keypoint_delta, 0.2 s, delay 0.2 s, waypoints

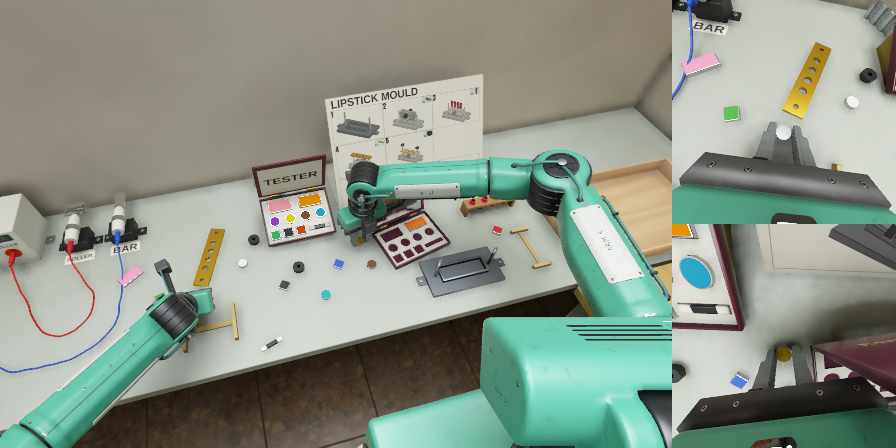R 58 869 615, -1 100 -1, 89 1 45, 23. L -329 863 450, -14 77 62, 98 0 21, 23. Base. Camera 886, 0 80 61, 100 0 0

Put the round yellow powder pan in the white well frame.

R501500499504499503495499499 L490473539512542429520542431 B500500500
